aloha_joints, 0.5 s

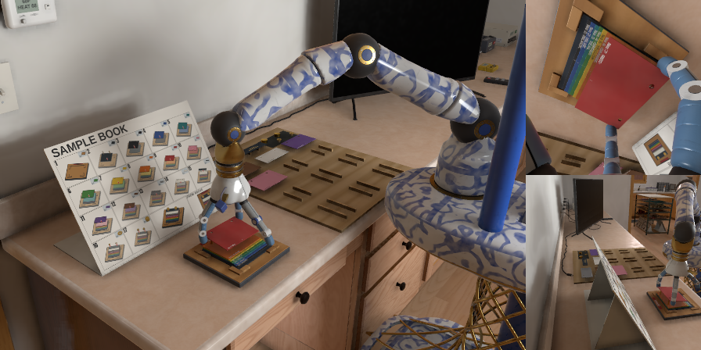R joints -43 55 20 66 -19 61 63, 408 476 824, 0 -1 -100, 100 1 0, 142, tips 0 -112 126, 59 31 149, -63 32 149. Torso joints 479. Base. Camera -312 1235 1492, 57 -69 -45, -77 -64 1
[-0.758, 0.968, 0.345, 1.159, -0.324, 1.072, 1.106, 1.00, 0.000, -0.112, 0.126, 0.059, 0.031, 0.149, -0.063, 0.032, 0.149, 0.479, 0.000, 0.000, 0.000]

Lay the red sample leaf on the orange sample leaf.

[-0.756, 0.970, 0.343, 1.165, -0.325, 1.064, 1.106, 0.95, 0.000, -0.112, 0.127, 0.043, 0.028, 0.151, -0.047, 0.030, 0.151, 0.479, 0.000, 0.000, 0.000]
